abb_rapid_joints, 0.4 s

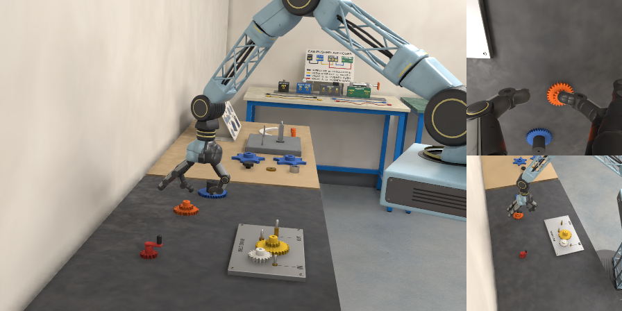R joints 8 54 1 90 0 35 -28, 800 -85 950, 3 1 -100, 93 36 4, 47, tips 0 -37 158, 30 125 157, 0 34 160, -30 124 157. Torso joints 671. Base. Camera -71 1460 1521, 43 -87 -24, -89 -46 6
MoveAbsJ [7.6,53.5,1.0,90.1,-0.1,34.5,-27.9], vmax, fine, tool0;
g_MoveTo 47.2;
Set_thumb [0.0,-36.5,157.7];
Set_index [30.3,124.5,156.8];
Set_middle [0.0,34.0,160.1];
Set_ring [-30.3,124.5,156.8];
Set_torso [670.6];
Set_base [0.0,0.0,0.0];

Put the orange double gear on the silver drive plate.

MoveAbsJ [9.2,61.8,1.4,75.1,-0.6,40.8,-29.8], vmax, fine, tool0;
Set_thumb [0.0,-35.9,157.9];
Set_index [30.3,124.6,156.7];
Set_middle [0.0,34.1,160.0];
Set_ring [-30.3,124.6,156.8];
Set_base [-0.2,0.0,0.0];
